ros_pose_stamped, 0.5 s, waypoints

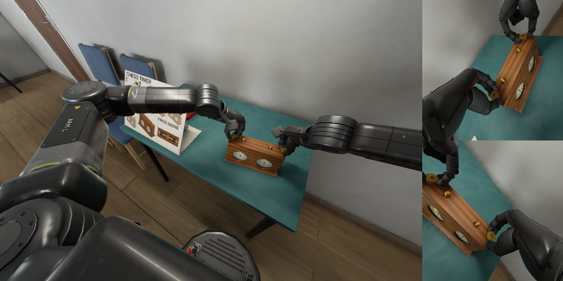R 488 -85 919, 0 -1 -100, 97 23 -1, 18, tips 13 30 124, 24 62 125, 6 63 125, -10 40 60, -21 40 54. L 486 110 920, 0 0 -100, -82 58 0, 17, tips 16 -31 124, 24 -63 125, 6 -63 126, -10 -40 61, -21 -39 55. Base. Camera 100 32 1346, 59 27 -76, 39 -92 -3
right_pose: {position: {x: 0.4879, y: -0.0853, z: 0.9188}, orientation: {x: -0.622, y: -0.783, z: 0.004, w: 0.000}}
right_gripper: {position: 0.0175}
right_thumb: {thumb_x: 0.0134, thumb_y: 0.0298, thumb_z: 0.1239}
right_index: {index_x: 0.0237, index_y: 0.0619, index_z: 0.1252}
right_middle: {middle_x: 0.0061, middle_y: 0.0628, middle_z: 0.1249}
right_ring: {ring_x: -0.0096, ring_y: 0.0403, ring_z: 0.0600}
right_little: {little_x: -0.0210, little_y: 0.0399, little_z: 0.0544}
left_pose: {position: {x: 0.4864, y: 0.1103, z: 0.9197}, orientation: {x: 0.459, y: -0.888, z: 0.000, w: 0.000}}
left_gripper: {position: 0.0171}
left_thumb: {thumb_x: 0.0158, thumb_y: -0.0306, thumb_z: 0.1241}
left_index: {index_x: 0.0241, index_y: -0.0628, index_z: 0.1253}
left_middle: {middle_x: 0.0056, middle_y: -0.0626, middle_z: 0.1256}
left_ring: {ring_x: -0.0098, ring_y: -0.0404, ring_z: 0.0613}
left_little: {little_x: -0.0206, little_y: -0.0395, little_z: 0.0554}
base: {forward: 0.0000, left: 0.0000, turn_left: 0.000}

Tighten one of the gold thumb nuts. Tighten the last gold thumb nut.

right_pose: {position: {x: 0.4892, y: -0.0851, z: 0.9189}, orientation: {x: -0.886, y: -0.464, z: 0.002, w: 0.000}}
right_gripper: {position: 0.0023}
right_thumb: {thumb_x: 0.0175, thumb_y: 0.0506, thumb_z: 0.1178}
right_index: {index_x: 0.0225, index_y: 0.0529, index_z: 0.1221}
right_middle: {middle_x: 0.0055, middle_y: 0.0538, middle_z: 0.1208}
right_ring: {ring_x: -0.0101, ring_y: 0.0416, ring_z: 0.0563}
right_little: {little_x: -0.0211, little_y: 0.0410, little_z: 0.0517}
left_pose: {position: {x: 0.4868, y: 0.1103, z: 0.9204}, orientation: {x: 0.065, y: -0.998, z: -0.001, w: 0.001}}
left_gripper: {position: 0.0018}
left_thumb: {thumb_x: 0.0167, thumb_y: -0.0505, thumb_z: 0.1171}
left_index: {index_x: 0.0219, index_y: -0.0528, index_z: 0.1221}
left_middle: {middle_x: 0.0055, middle_y: -0.0517, middle_z: 0.1206}
left_ring: {ring_x: -0.0097, ring_y: -0.0412, ring_z: 0.0572}
left_little: {little_x: -0.0208, little_y: -0.0401, little_z: 0.0522}
base: {forward: -0.0001, left: 0.0000, turn_left: 0.000}
